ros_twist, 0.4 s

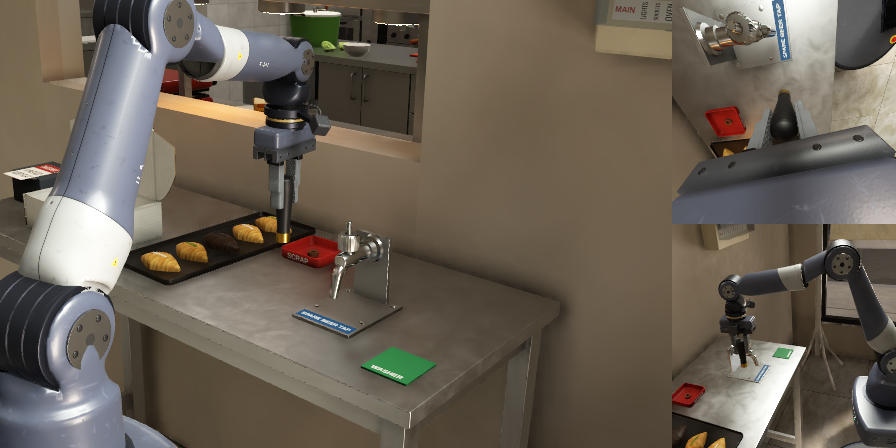R 576 9 190, 0 1 -100, -100 7 0, 31. Base. Camera -499 -627 576, 84 42 -33, 46 -89 3

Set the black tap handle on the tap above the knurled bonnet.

twist: {linear: {x: 0.028, y: -0.167, z: 0.135}, angular: {x: 0.00, y: -0.03, z: 1.92}}
gripper: {position: 0.000}
cmd_vel: {linear: {x: 0.000, y: 0.000}, angular: {z: 0.000}}
